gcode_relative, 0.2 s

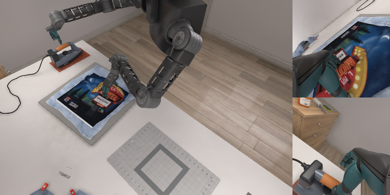R 625 -483 184, -3 0 -100, 45 -89 -1, 66, tips 15 7 124, 21 88 126, 4 88 125, -12 88 122. L 375 -27 30, -4 0 -100, -87 -50 3, 96, tips 15 11 123, 22 -105 124, 3 -97 126, -13 -106 122. Base. Camera 466 851 986, -23 -59 -77, -93 36 1

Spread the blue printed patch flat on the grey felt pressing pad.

T1 G91 G1 X0.0 Y0.0 Z0.0 A0.0 B0.0 C0.0 S66.4
T2 G91 G1 X7.8 Y5.4 Z0.4 A0.0 B0.0 C-0.7 S95.4
T2 M100 (middle) 0.5 -3.5 -1.0
